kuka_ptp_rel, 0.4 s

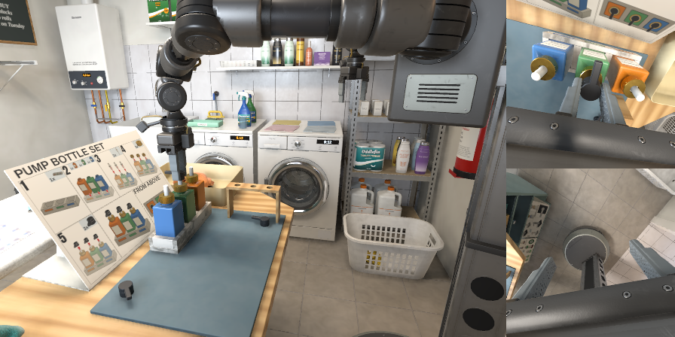R joints 135 53 -129 139 -71 16 -166, 369 -350 331, 0 0 -100, -42 -91 0, 110. L joints 95 34 -115 71 -70 11 149, 607 361 181, -1 0 -100, 36 -93 0, 27. Torso joints 875. Base. Camera -2 883 453, 54 -78 -32, -82 -57 -1

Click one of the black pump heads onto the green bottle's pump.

R: PTP_REL {A1 -0.17, A2 -0.29, A3 0.03, A4 -0.36, A5 0.07, A6 0.09, A7 -0.09}
L: PTP_REL {A1 -0.99, A2 -0.42, A3 -0.11, A4 -1.25, A5 0.65, A6 -0.03, A7 -0.61}
L: GRIP(15.3)
